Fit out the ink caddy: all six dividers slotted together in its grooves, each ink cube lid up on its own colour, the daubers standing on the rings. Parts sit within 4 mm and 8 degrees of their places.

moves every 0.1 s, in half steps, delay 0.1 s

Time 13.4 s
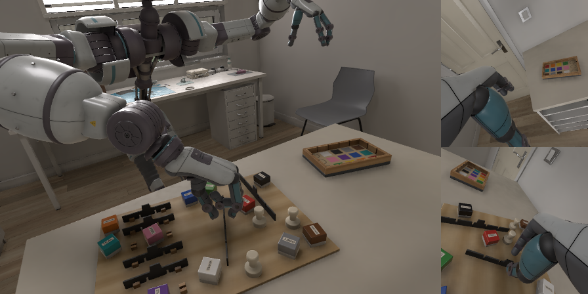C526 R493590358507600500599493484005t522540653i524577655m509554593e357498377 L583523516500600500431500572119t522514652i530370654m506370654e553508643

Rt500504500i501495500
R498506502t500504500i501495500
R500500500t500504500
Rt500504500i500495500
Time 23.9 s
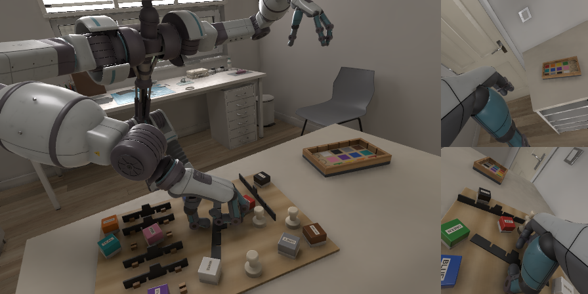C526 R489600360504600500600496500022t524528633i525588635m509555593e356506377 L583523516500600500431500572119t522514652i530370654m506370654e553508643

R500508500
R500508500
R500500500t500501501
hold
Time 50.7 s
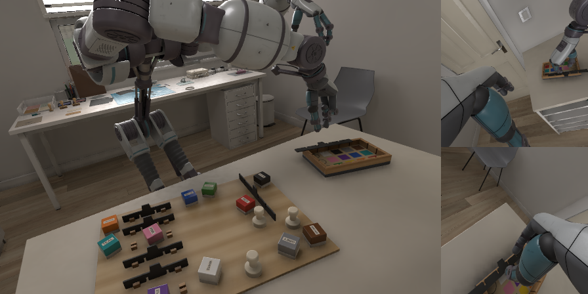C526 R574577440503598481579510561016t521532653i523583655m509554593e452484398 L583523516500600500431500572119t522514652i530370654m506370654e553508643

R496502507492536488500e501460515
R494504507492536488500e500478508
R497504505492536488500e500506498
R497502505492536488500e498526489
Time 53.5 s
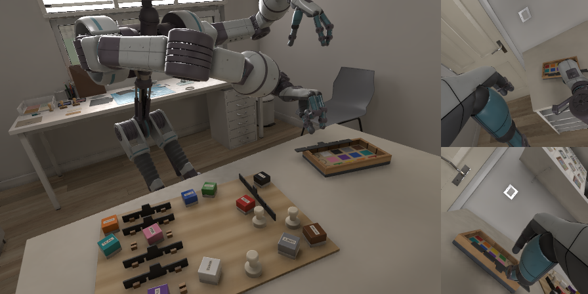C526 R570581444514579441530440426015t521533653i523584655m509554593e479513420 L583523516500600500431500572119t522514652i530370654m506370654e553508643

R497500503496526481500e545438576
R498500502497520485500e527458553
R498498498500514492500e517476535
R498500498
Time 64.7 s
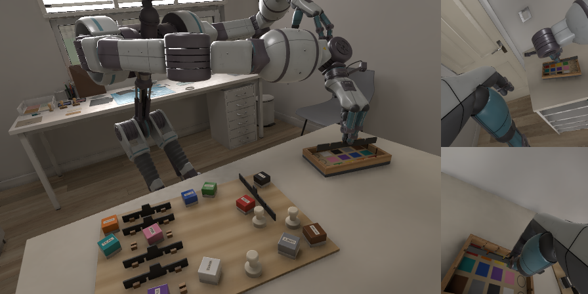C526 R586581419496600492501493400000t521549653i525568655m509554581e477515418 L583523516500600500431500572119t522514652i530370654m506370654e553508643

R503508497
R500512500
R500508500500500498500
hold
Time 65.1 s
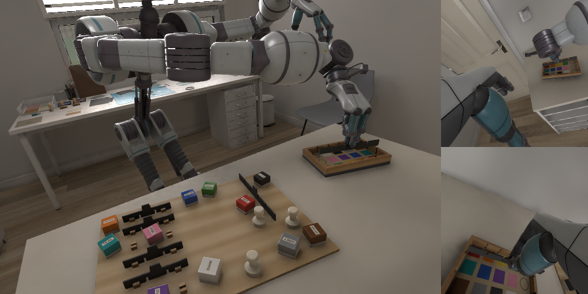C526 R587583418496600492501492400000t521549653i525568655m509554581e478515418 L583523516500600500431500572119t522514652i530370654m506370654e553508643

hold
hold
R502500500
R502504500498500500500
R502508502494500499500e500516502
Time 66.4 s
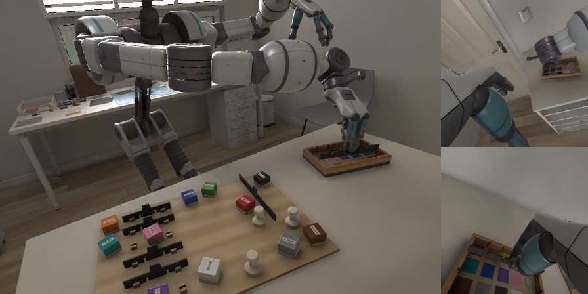C526 R587587418499599489500489401000t521549653i525568655m509554581e477521419 L583523516500600500431500572119t522514652i530370654m506370654e553508643

R496510499
R498512500
R500512500
R500514502
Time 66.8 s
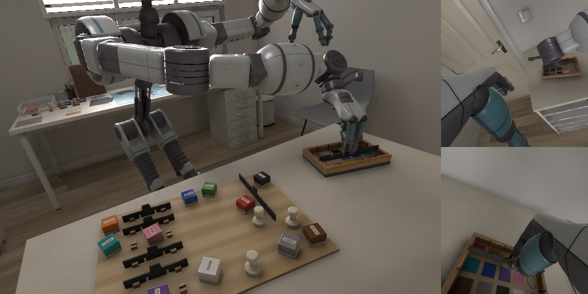C526 R587589418502599489500489401000t521549653i525568655m509554581e476522417 L582522516500600500431500572119t522514652i530370654m506370654e553508643

R500512500
R500512500
R500510500
R500510500
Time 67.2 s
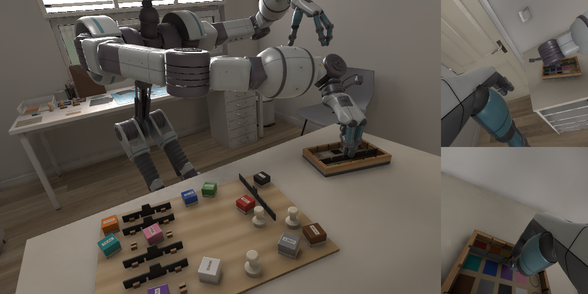C526 R587591418502599489500489401000t521549653i525568655m509554581e476524417 L583523516500600500431500572119t522514652i530370654m506370654e553508643

hold
R500500500
hold
hold
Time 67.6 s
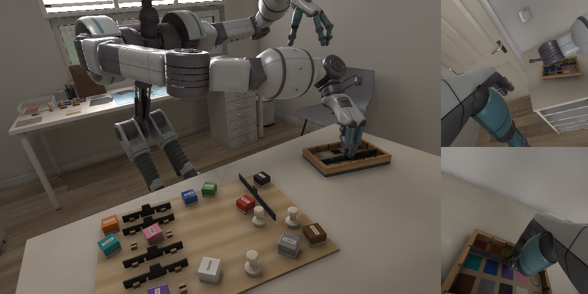C526 R587592418502599489500489401000t521549653i525568655m509554581e476524417 L582522516500600500431500572119t522514652i530370654m506370654e553508643

hold
hold
hold
Rt500505499m500501499
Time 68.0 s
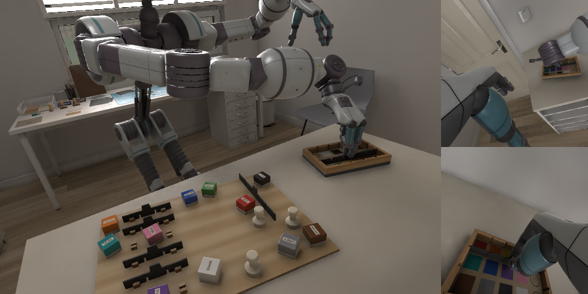C526 R587592418502599489500489401000t521549653i525568655m509554581e476524417 L583522516500600500431500572119t522514652i530370654m506370654e553508643

R500502500t500503499i500497499
R500504500t500501500i500501500m500499500
Rt500499500m500499501
Ri500501500
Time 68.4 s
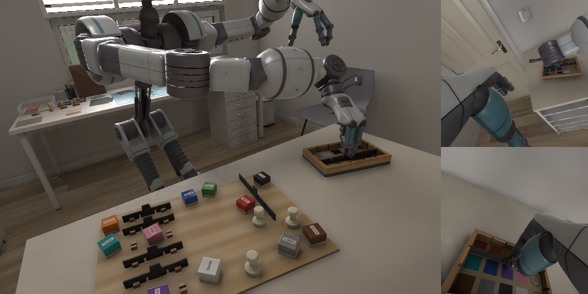C526 R587592418502599489500489401000t521549653i524569655m509554581e476525417 L583522516500600500431500572119t522514652i530370654m506370654e553508643

Rt500499500
R500498498t501498500i500502500
R500486500t500494500i499506500m500500501
R498470500500498500500t500493500m500500503
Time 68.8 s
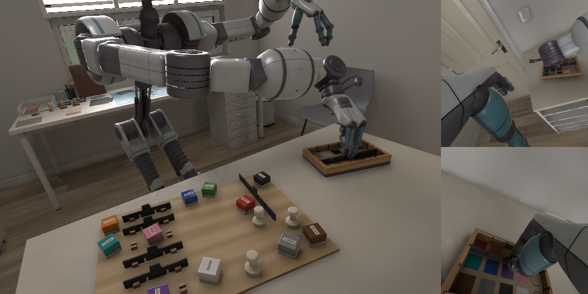C526 R587592418502599489500489401000t521547654i524570655m509554582e476524417 L583523516500600500431500572119t522514652i530370654m506370654e553508643

R493446496500494500500t500495500
R483430492502488500500m500500508
R465440482502478502500e453458444
R448468476503468503500m500500506e430468427
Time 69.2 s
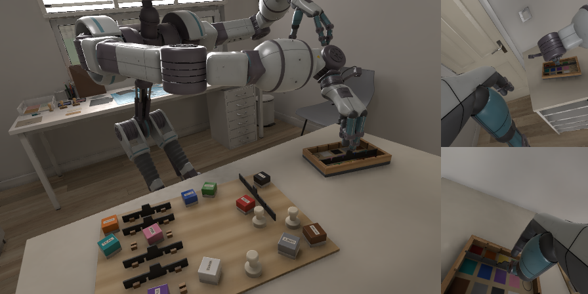C526 R585582418502599490504489401003t521541653i524575655m509554586e473520414 L583523516500600500431500572119t522514652i530370654m506370654e553508643

R439490470503462503500e416480420
R437498469503460503500m500500502e409488422
R439500470503460503500e406490428
R439500470503460503500e408492436
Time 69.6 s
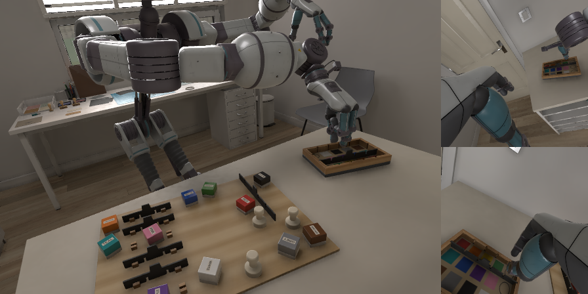C526 R574578412503600491528490405003t521541653i524575655m509554592e458515399 L582523516500600500431500572119t522514652i530370654m506370654e553508643

R437502471503460503500e403492439
R437500471503460503500
R437502469503460503500
R439500470504460501500
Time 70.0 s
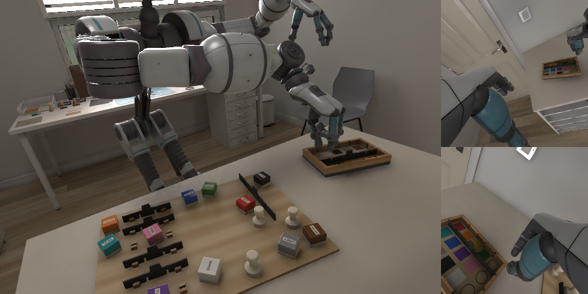C526 R562578407504600493554492416003t521541653i524575655m509554592e439513387 L583523516500600500431500572119t522514652i530370654m506370654e553508643

R439502470504460501500
R439502470504460501500e397494465
R437502469502460500500e402492472
R437500469502460500500e401494476
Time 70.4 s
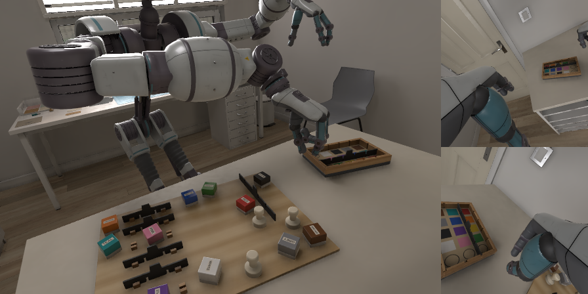C526 R548578400505600495577494437003t521541653i524575655m509554592e414512377 L583523516500600500431500572119t522514652i530370654m506370654e553508643

R439500470504460501500e404496480
R439502470504460501500e407496485
R440500468502460498500e408496490
R439500470502460498500e412496492
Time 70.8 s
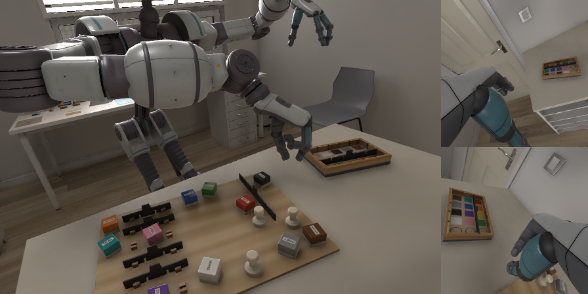C526 R536578394505600497592494461003t521541653i524575655m509554592e395511374 L583522516500600500431500572119t522514652i530370654m506370654e553507643

R437502469502460500500e421496495
R440502468502460500500e427496498
R440502468502460498500e430498501
R442498466502462498500
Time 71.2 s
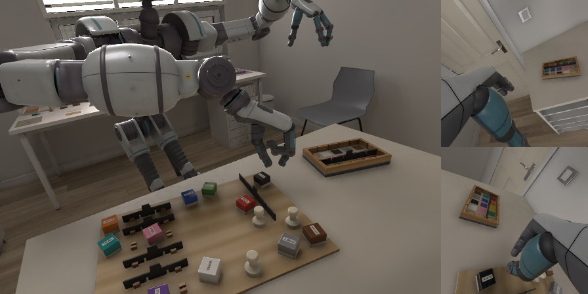C526 R525578389506600499599494484003t521541653i524575655m509554592e383511373 L582523516500600500431500572119t522514652i530370654m506370654e553508643

R441502470504464501500
R449500472502466500500
R464502480502474500500
R478504487502484500500
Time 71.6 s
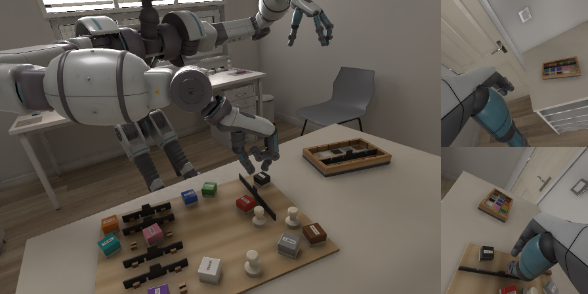C526 R513578383507600501599493513003t521541653i524575655m509554592e370512374 L582522516500600500431500572119t522514652i530370654m506370654e553508643

R491500494
hold
hold
hold
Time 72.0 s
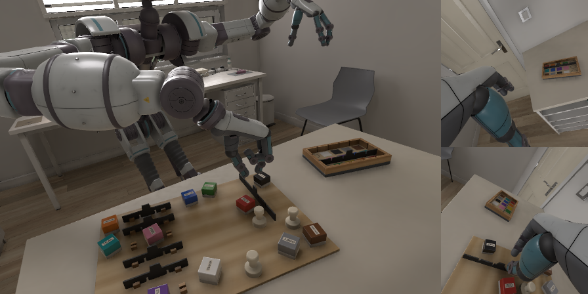C526 R511578382507600502598493517003t521541653i524575655m509554592e369513374 L583523516500600500431500572119t522514652i530370654m506370654e553508643

R502508502
R503520505
R506538510e508508500
R508550510e515510499
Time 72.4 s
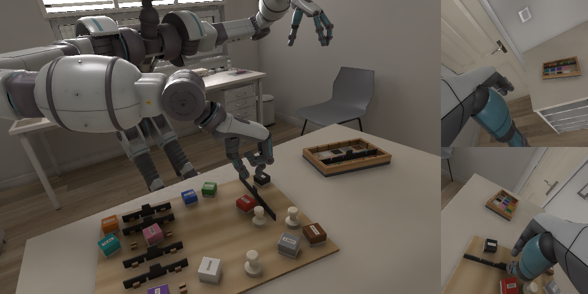C526 R511581383506600503598493517003t521541653i524575655m509554592e370514374 L583523516500600500431500572119t522514652i530370654m506370654e553508643

R506552508
R502550502t500503500i501496500
R500536500t500506500i501493500
R500526500i501493500
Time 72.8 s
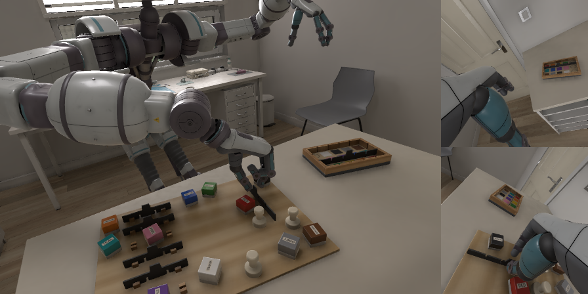C526 R512590384506600503598493517001t521542654i524574656m509554592e372516374 L583523516500600500431500572119t522514652i530370654m506370654e553508643

Rt500506500i501493500
R500504502t500505500i501495500
Rt500503500i500498500
Rt500503498i500494498
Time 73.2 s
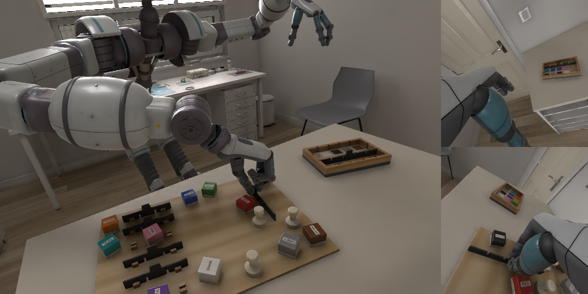C526 R512592384506600502598493517000t521548654i525568656m509554592e372518374 L583523516500600500431500572119t522514652i530370654m506370654e553508643

Rt501506497i501492497m500500496
hold
Rt501508498i501493498m500500496
Rt501507498m500500496
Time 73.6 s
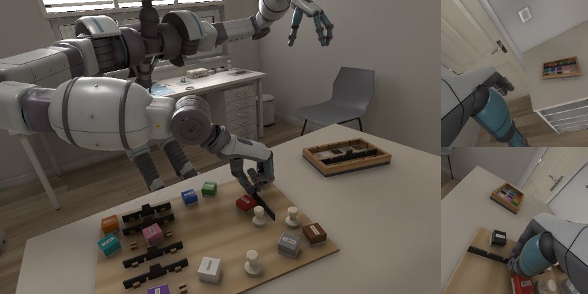C526 R512593384506600503598493517000t521548653i525566655m509554589e372518374 L583523516500600500431500572119t522514652i530370654m506370654e553508643

Rm500500496
R500492500
R500482500m500500496
R502458500
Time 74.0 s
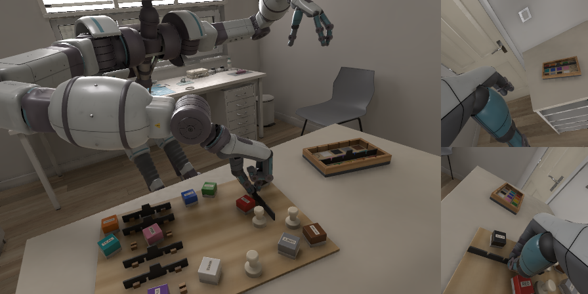C526 R512592384507600502598493517000t521548653i525566655m509554585e372518374 L583523516500600500431500572119t522514652i530370654m506370654e553508643

R504432501500502500500e496472499
R516424510500510500500m500501498e509460498
R536438520500524502500
R552464532501534504500
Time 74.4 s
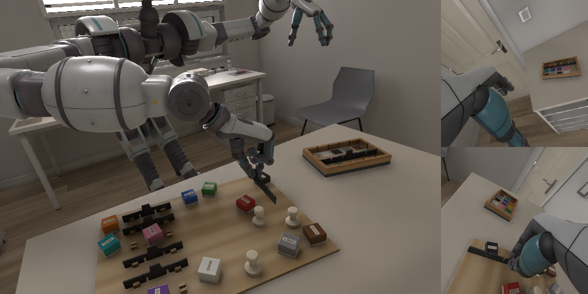C526 R515578386506600502599494509000t521548653i525566655m509555581e373511374 L582522516500600500431500572119t522514652i530370654m506370654e553508643

R560482536502538502500
R558496535500538502500
R558500535498538502500e572490500
R558500535498538502500e575492503
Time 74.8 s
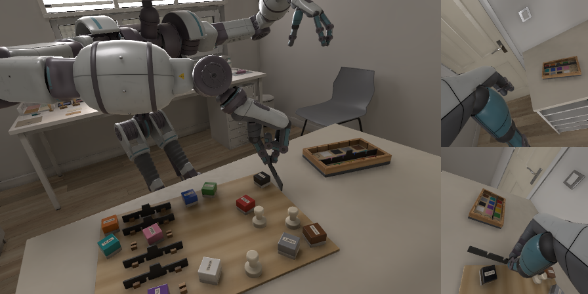C526 R526576392505600501599496486000t521548653i525566655m509555581e382509373 L583523516500600500431500572119t522514652i530370654m506370654e553508643

R558500535498538502500e581496506
R558500535498538502500e586500509
R558504535498540502500e592504512
R558502534498540502500e591502514
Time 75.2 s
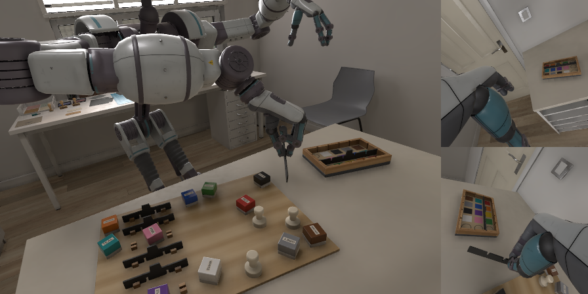C526 R537576399503600500592497460000t521548653i525566655m509555581e398507374 L583523516500600500431500572119t522514652i530370654m506370654e553507643

R558500534498538502500e594500519
R558502535498538502500e597500524
R560498536496538501500e602498531
R558500535496540501500e601500535
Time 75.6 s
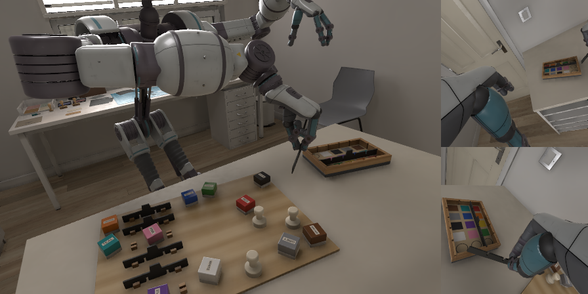C526 R550576406502600498575497434000t521548653i525566655m509555581e421508379 L583522516500600500431500572119t522514652i530370654m506370654e553508643

R558502535496540501500e600502539
R558502534498538502500e602502546
R558502534498538502500e598502549
R558500534496538501500e598502555
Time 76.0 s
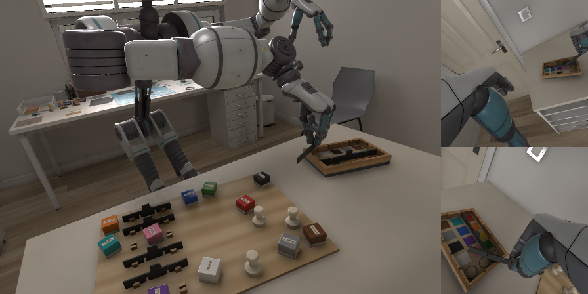C526 R561576413501600497555497416000t521548653i525566655m509555581e441508388 L583522516500600500431500572119t522514652i530370654m506370654e553508643

R558502535496540501500e599506561
R558500535496540501500e598506567
R558500535496538501500e593508570
R558504535496538501500e590510575
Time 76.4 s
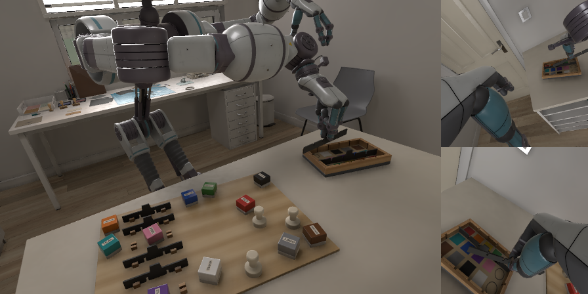C526 R573576420499600495530496405000t521548653i525566655m509555581e460509400 L583523516500600500431500572119t522514652i530370654m506370654e553508643

R558502535494538499500
R554508533494536499500
R545520529496530499500
R531526519498520500500
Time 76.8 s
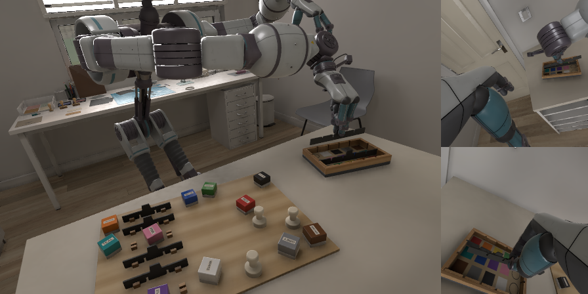C526 R582577426498600493508493401000t521548653i525566655m509555581e472511412 L583523516500600500431500572119t522514652i530370654m506370654e553508643

R514526509498510500500
R502524500
R498516498
R500510500
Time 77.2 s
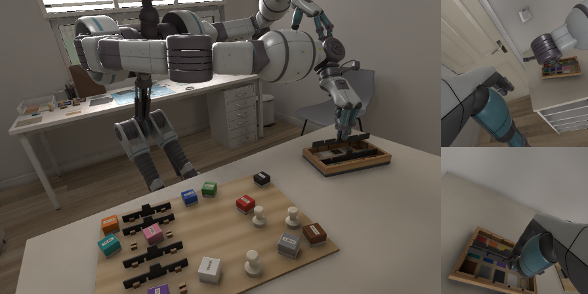C526 R585582427497600493501493400000t521548653i525566655m509555581e478516419 L583523516500600500431500572119t522514652i530370654m506370654e553508643

R500508500
hold
R500502500
hold
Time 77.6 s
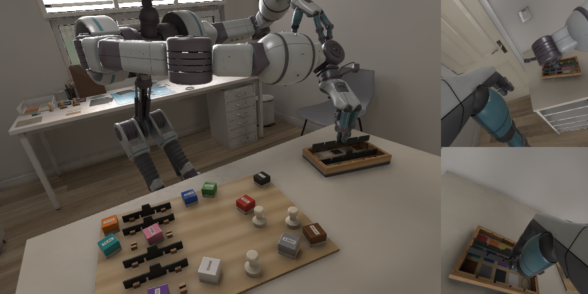C526 R585583428497600492501492400000t521548653i525566655m509555581e478517419 L583523516500600500431500572119t522514652i530370654m506370654e553508643

hold
R500502500
R500504500496500501500e505494505
R500506500494502501500e506494508
R502506502494502501500
R502508502496502501500
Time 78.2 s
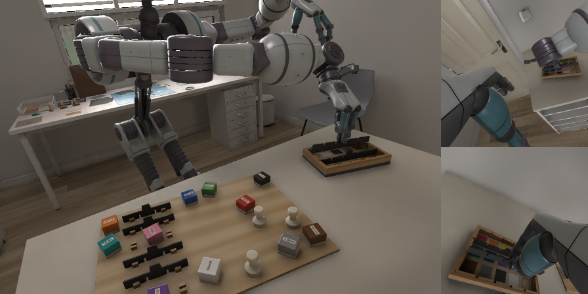C526 R585584427497599490501490400000t521548653i525566655m509555581e479516420 L583523516500600500431500572119t522514652i530370654m506370654e553508643

R502508500e505516507
R500510498498500500500e500524502
R502510498e500526502
R502512500e500520502
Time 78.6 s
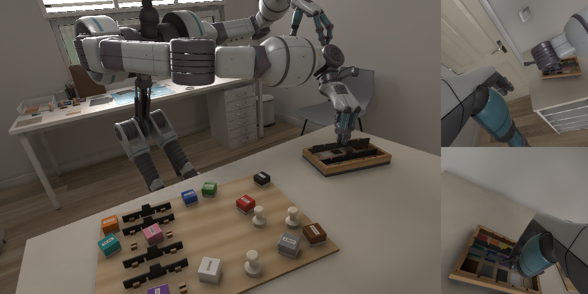C526 R585585428496599488500488401000t521548653i525566655m509555581e480519421 L583522516500600500431500572119t522514652i530370654m506370654e553508643

R500508500501500496500
R498508502501500494500
R496508499502500492500
R498510502
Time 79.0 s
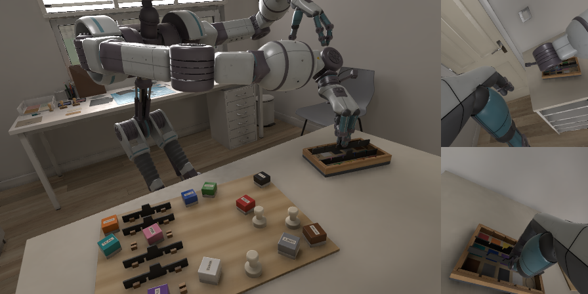C526 R585587427499599488500488401000t521548653i525566655m509555581e479522420 L583523516500600500431500572119t522514652i530370654m506370654e553508643

R498510500
R500510500
R500512500
R500512500
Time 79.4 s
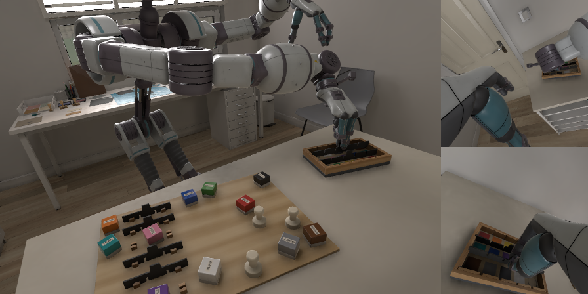C526 R585589428501599489500489401000t521548653i525566655m509555581e478524419 L583523516500600500431500572119t522514652i530370654m506370654e553508643

R498512500
R498510500
R500510500
R500508500
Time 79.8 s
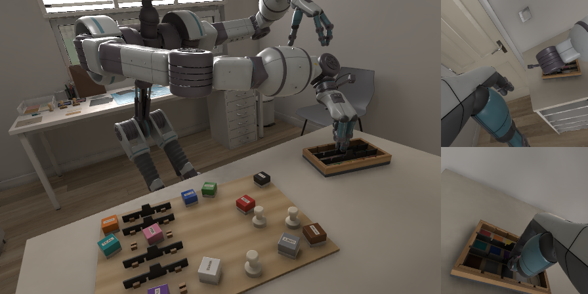C526 R585591427501599489500489401000t521548653i525566655m509555581e478525420 L583522516500600500431500572119t522514652i530370654m506370654e553508643

hold
R500500500
hold
hold
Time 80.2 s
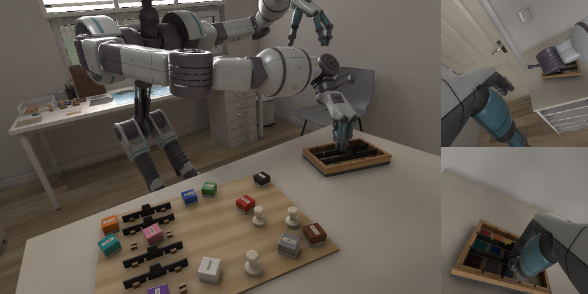C526 R585591428501599489500489401000t521548653i525566655m509555581e478525420 L582522516500600500431500572119t522514652i530370654m506370654e553508643

hold
hold
hold
R500502500t501503499i501496499
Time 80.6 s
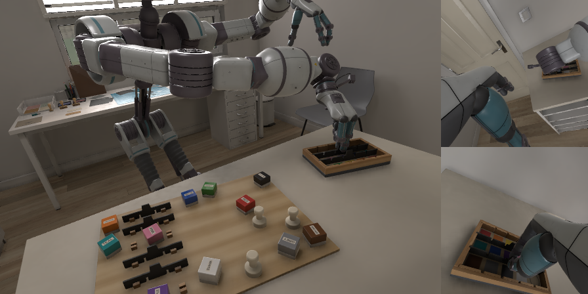C526 R585591428501599489500489401000t521548653i525566655m509555581e478525420 L583523516500600500431500572119t522514652i530370654m506370654e553508643

R500504500t500499500i500499500
Ri500501500
hold
Rt500499500i499503500
R500500500i499506501
R500490500t500495500i498511501m500500501
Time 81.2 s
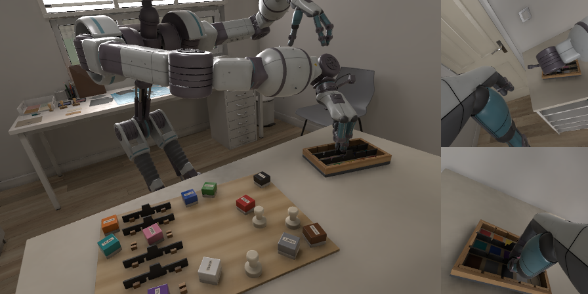C526 R585592427501599489500489401000t521545653i525566655m509555581e478525419 L583523516500600500431500572119t522514652i530370654m506370654e553508643

R500474500t500492500i498514500m500499506
R492448498t500494500i498516499m500500507
R479432493t500498500i499508499m500500508
R447440480500498500500t500501500i500499499m500500506e455464445
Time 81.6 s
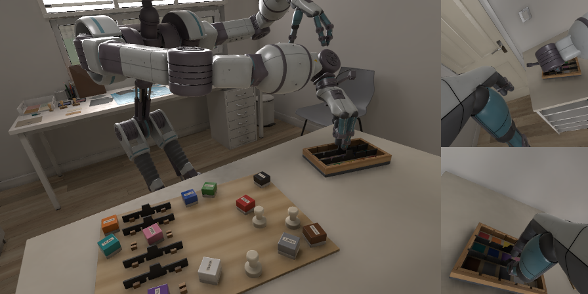C526 R584585427501599489500489401008t521539653i523579655m509555587e476521417 L583523516500600500431500572119t522514652i530370654m506370654e553508643

R415464469502496500500t501502500e431474423
R394486460m500500503e413488413
R392496459502498500500t500501500i500498500e413492421
R392502461502496502500e412462427
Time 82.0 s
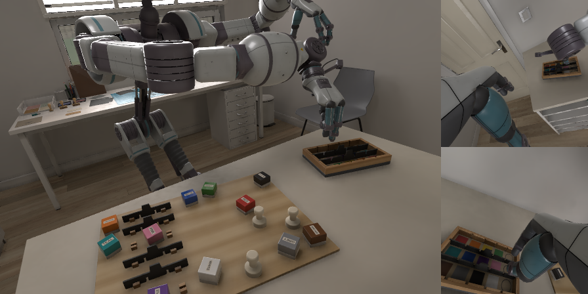C526 R570578422502599489502489401004t521540653i524577655m509554592e465517405 L583523516500600500431500572119t522514652i530370654m506370654e553507643

R394502462503496503500e411430433
R391500463e409438439
R389500463503498503500e406468444
R390500461503496503500e399488447
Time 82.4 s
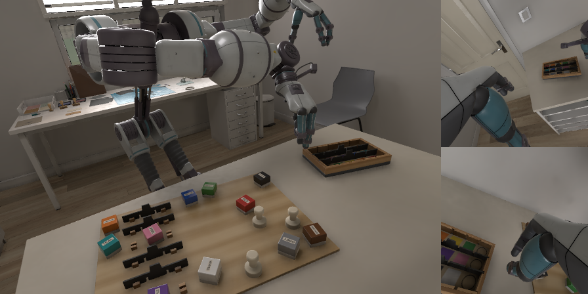C526 R548578414502599489504489401004t521541653i524576655m509554593e447508391 L583523516500600500431500572119t522514652i530370654m506370654e553507643

R392500459e394492450
R392504461502496502500e393494455
R392502461e392492461
R392500461502496502500e387492466
